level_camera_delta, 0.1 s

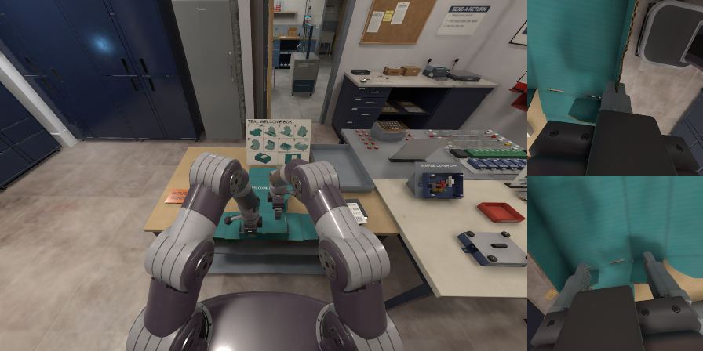R 66 696 492, 4 100 6, 2 -6 100, 81. L -50 725 382, 1 100 1, -2 1 -100, 2. Base. Camera 1647, 0 69 72, 100 0 0

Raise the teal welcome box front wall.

R522484528505500502507 L500501500499500500498 B500500500
